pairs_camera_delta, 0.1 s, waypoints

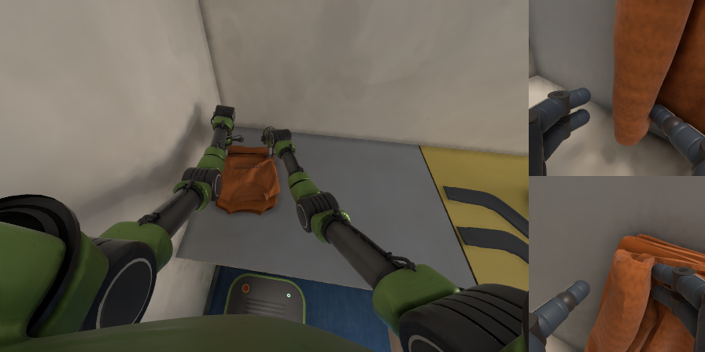R 16 -147 982, -12 31 94, 31 91 -26, 60, tips 0 -35 145, 12 41 146, -12 41 146. L -198 -158 985, -14 12 98, -6 99 -13, 57, tips 0 40 145, 12 -34 147, -12 -34 147. Base. Head 8 56. Camera 814, 0 -56 -83

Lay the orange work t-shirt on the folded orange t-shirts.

R: position x=-2 y=-12 z=+4 rotation rx=+1.9 ry=+0.4 rz=-0.3 grip=+11 thumb thumb_x=+0 thumb_y=-6 thumb_z=+0 index index_x=+0 index_y=+5 index_z=+0 middle middle_x=+0 middle_y=+5 middle_z=+0 | L: position x=+1 y=-13 z=+3 rotation rx=+1.9 ry=+0.8 rz=+0.3 grip=+13 thumb thumb_x=+0 thumb_y=+7 thumb_z=+0 index index_x=+0 index_y=-7 index_z=+0 middle middle_x=+0 middle_y=-6 middle_z=+0 | base forward=+0 left=+0 turn_left=+0.0 | head pan=+0.2 tilt=+0.0
